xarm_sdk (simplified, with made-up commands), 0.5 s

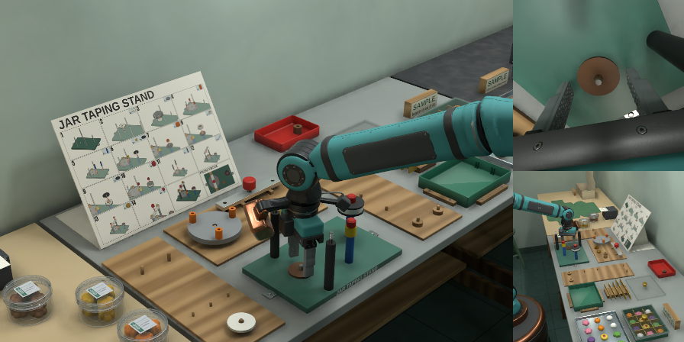R 545 74 27, 0 0 -100, -84 55 0, 66. Base. Camera -200 1247 997, 52 -71 -48, -81 -59 0
arm.set_servo_cartesian([545.1, 74.1, 27.0, 179.8, -0.2, -123.1])
arm.set_gripper_position(508)
base.move(0.0, 0.0, 0.0)

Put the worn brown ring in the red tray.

arm.set_servo_cartesian([545.7, 74.2, 12.8, 179.8, -0.1, -123.1])
arm.set_gripper_position(299)
base.move(-0.1, 0.0, 0.0)
